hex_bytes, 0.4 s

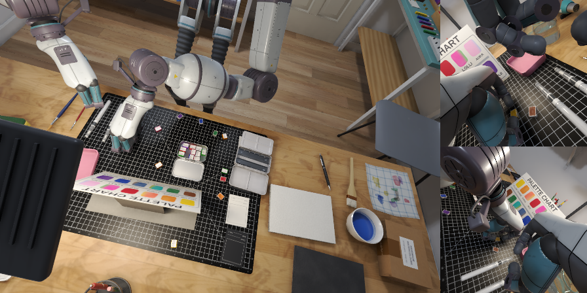R -274 535 409, 0 100 -1, 54 -1 -84, 8, tips 24 38 133, 26 78 136, 9 54 93. L -180 644 339, -1 100 -3, 34 4 94, 10, tips 24 -37 133, 26 -80 135, 9 -54 93. Base. Camera 654, 15 87 47, 99 -17 0

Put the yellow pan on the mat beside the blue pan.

800800800800800800F028008008008008008008008008007FC7FE811800800800F4E8007CA80080282B801800800800800800800
